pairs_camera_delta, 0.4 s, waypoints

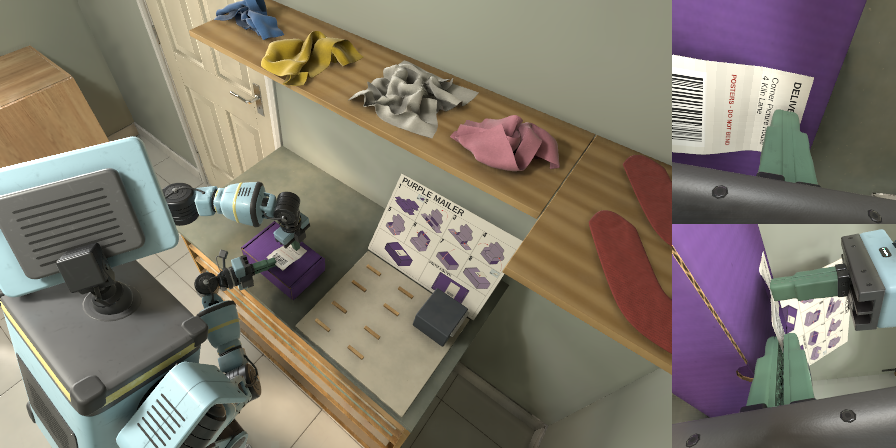R -205 124 1279, 89 -30 35, 6 -67 -74, 3. L -132 73 1325, 5 58 81, 66 -63 41, 0. Base. Camera 2015, 1 -62 -79

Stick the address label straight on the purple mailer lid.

R: position x=-7 y=+4 z=-10 rotation rx=+0.1 ry=-3.7 rz=-4.7 grip=+12 | L: position x=+0 y=+2 z=+4 rotation rx=+0.1 ry=+0.0 rz=+0.0 | base forward=+0 left=+0 turn_left=+0.0
